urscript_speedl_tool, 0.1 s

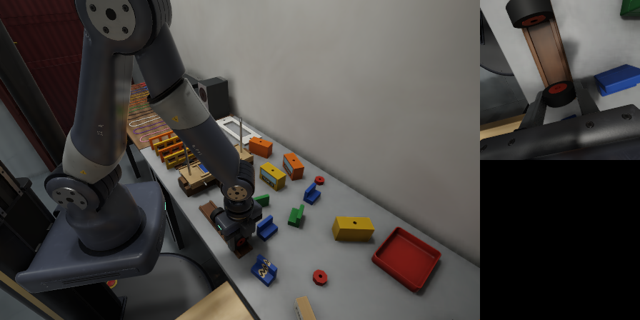R -10 562 366, 0 100 1, 80 0 60, 46. Base. Camera 594, -1 62 79, 100 2 0

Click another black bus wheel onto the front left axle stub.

speedl(in_tool([-0.001, -0.002, -0.094, 0.00, 0.00, 0.00]), a=5)
rq_move(169)
set_base([0.000, 0.000, 0.00])
